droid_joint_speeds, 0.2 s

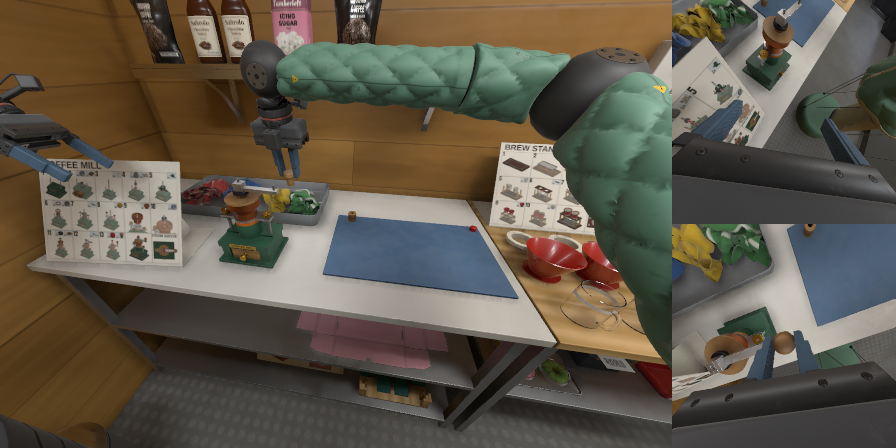R joints 110 5 -87 96 -80 94 -83, 633 253 274, 17 -2 -98, -9 -100 1, 28. L joints 91 105 -67 109 138 -93 -47, 470 635 311, 19 -67 -72, -89 -42 15, 110. Torso joints 481. Camera 144 26 487, 80 18 -58, 22 -98 0

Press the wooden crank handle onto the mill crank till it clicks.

[0.00, -0.21, 0.10, -0.17, 0.01, -0.01, -0.35, 0.85, 0.00, 0.00, 0.01, 0.01, 0.00, 0.00, 0.01, 0.00, 0.000]
